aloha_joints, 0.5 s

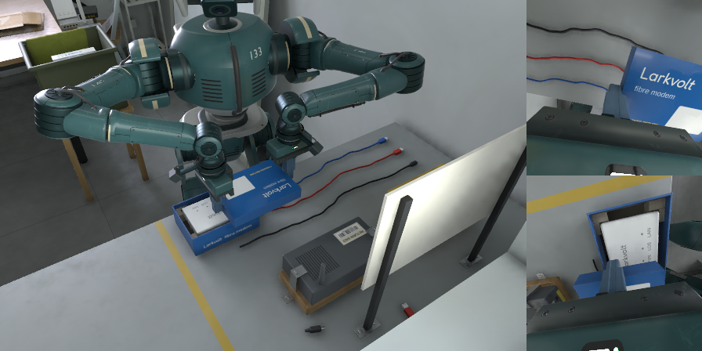R joints 108 38 -112 121 -83 74 155, 370 -124 109, 1 0 -100, -97 -25 -1, 0. L joints 98 33 -99 128 -88 83 -71, 317 86 113, 0 0 -100, 25 -97 0, 0. Torso joints 331. Base. Camera 1089 -226 855, -71 22 -67, 31 95 -1
[1.708, 0.582, -1.726, 2.236, -1.533, 1.442, -1.247, 0.00, 1.887, 0.660, -1.954, 2.110, -1.453, 1.283, 2.699, 0.00, 0.331, 0.000, 0.000, 0.000]

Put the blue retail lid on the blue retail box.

[1.678, 0.268, -1.691, 2.056, -1.528, 1.443, -1.128, 0.00, 1.928, 0.981, -2.014, 2.217, -1.498, 1.338, 2.516, 0.00, 0.331, 0.000, 0.000, 0.000]
